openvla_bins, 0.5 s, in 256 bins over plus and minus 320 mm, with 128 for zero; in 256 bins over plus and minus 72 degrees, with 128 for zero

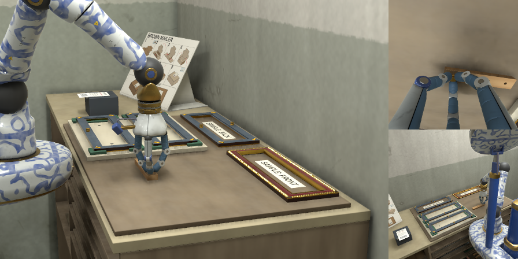R -113 99 1692, 0 97 25, 6 -25 97, 7, tips 0 -11 146, 10 6 146, -10 6 146. Base. Camera 554, 0 -97 -25

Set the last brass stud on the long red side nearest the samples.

129 112 130 128 128 128 0 128 128 128 128 128 128 128 128 128 128 128 128
